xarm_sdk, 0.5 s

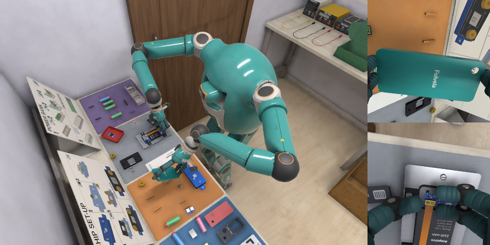R 394 -91 29, -7 0 -100, -22 97 2, 13, tips 0 -16 129, 12 14 131, -12 14 131. L 516 217 129, 61 -4 -79, 79 8 61, 120, tips 0 70 145, 12 -66 147, -12 -68 147. Base. Camera 691 628 1008, -33 -54 -78, -85 53 0
right.set_servo_cartesian([394.1, -91.0, 29.0, 179.1, -4.2, -166.9])
right.set_gripper_position(88)
right.move_thumb(0.0, -15.6, 129.3)
right.move_index(11.5, 14.5, 130.6)
right.move_middle(-11.5, 14.4, 130.6)
left.set_servo_cartesian([516.0, 216.7, 129.3, 142.3, 4.7, 92.5])
left.set_gripper_position(806)
left.move_thumb(0.0, 69.8, 145.0)
left.move_index(11.5, -65.9, 147.3)
left.move_middle(-11.5, -67.9, 147.1)
base.move(0.0, 0.0, 0.0)

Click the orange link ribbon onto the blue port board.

right.set_servo_cartesian([397.4, -88.9, 16.9, 178.4, -4.2, -166.4])
right.set_gripper_position(85)
right.move_thumb(0.0, -14.9, 129.6)
right.move_index(11.5, 14.6, 130.5)
right.move_middle(-11.5, 13.9, 130.6)
left.set_servo_cartesian([516.1, 216.4, 129.4, 142.3, 4.7, 92.5])
left.set_gripper_position(704)
left.move_thumb(0.0, 57.6, 147.6)
left.move_index(11.5, -56.2, 149.3)
left.move_middle(-11.5, -58.8, 149.2)
base.move(0.0, 0.2, 0.0)
